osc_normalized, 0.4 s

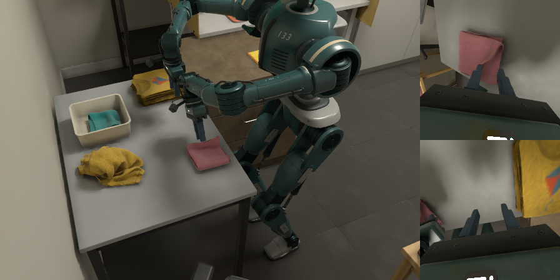R 403 -230 120, 0 -1 -100, 0 -100 1, 49. L 384 0 51, 0 50 -87, -1 -87 -50, 34. Base. Camera 745 963 988, -28 -68 -68, -92 38 0

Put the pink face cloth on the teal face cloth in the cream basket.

[0.000, 0.000, 0.000, 0.000, 0.000, 0.000, 0.12, 0.003, -0.054, 0.190, -0.324, 0.003, 0.007, 0.18, 0.000, 0.000, 0.000]
